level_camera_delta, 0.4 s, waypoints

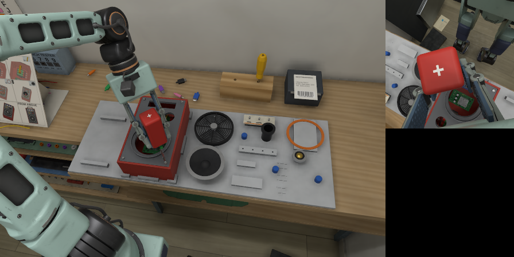R -150 605 405, 22 90 -39, -87 0 -49, 41. Base. Camera 862, -7 82 57, 100 9 0

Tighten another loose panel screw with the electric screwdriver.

R500506500500500500490 B500500500
